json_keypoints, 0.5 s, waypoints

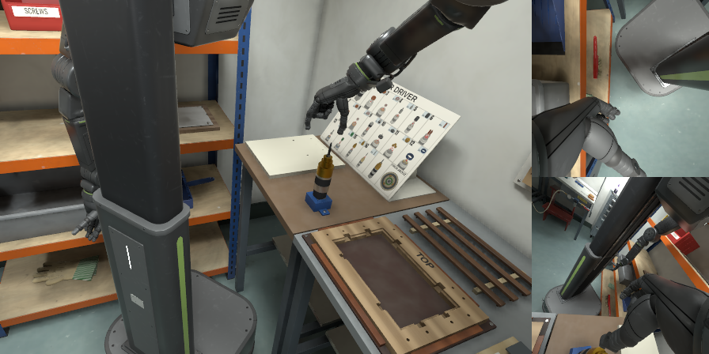R 161 -310 1065, 0 0 -100, -35 94 0, 41, tips 12 3 105, 13 76 105, 5 37 62, -8 33 55, -18 33 50. L -111 273 625, -81 -5 -58, -56 -18 81, 81, tips 13 10 103, 18 -89 104, 3 -90 105, -11 -90 102, -24 -88 86. Base. Camera -521 -512 1375, 75 37 -55, 49 -87 9
{"right": {"points": [161.1, -310.1, 1185.0, 171.6, -338.9, 1065.1, 150.6, -282.0, 1065.0], "thumb": [12.4, 2.9, 104.7], "index": [12.8, 75.8, 105.3], "middle": [5.2, 36.7, 62.0], "ring": [-8.2, 33.4, 55.2], "little": [-18.2, 32.7, 50.1]}, "left": {"points": [-13.9, 278.8, 694.3, -139.8, 263.3, 665.1, -83.1, 281.7, 584.1], "thumb": [12.6, 10.5, 103.3], "index": [17.7, -89.1, 104.2], "middle": [3.4, -89.6, 105.2], "ring": [-10.5, -90.1, 102.1], "little": [-23.7, -87.9, 85.7]}, "base": [0.0, 0.0, 0.000]}

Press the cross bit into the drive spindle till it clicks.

{"done": true}
